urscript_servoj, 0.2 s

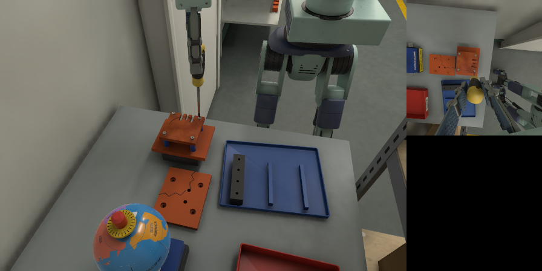R joints 64 28 31 92 -16 64 46, 413 -340 273, 0 -1 -100, -97 -25 0, 32. Torso joints 397. Base. Camera 902 -241 589, -65 -12 -75, -14 99 -3
servoj([1.1231, 0.4867, 0.5411, 1.6116, -0.2791, 1.1111, 0.8059])
rq_move(196)
set_torso([0.397])
set_base([0.000, 0.000, 0.0000])

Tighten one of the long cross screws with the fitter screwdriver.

servoj([1.1882, 0.5096, 0.6352, 1.6082, -0.3286, 1.1215, 0.3674])
rq_move(212)
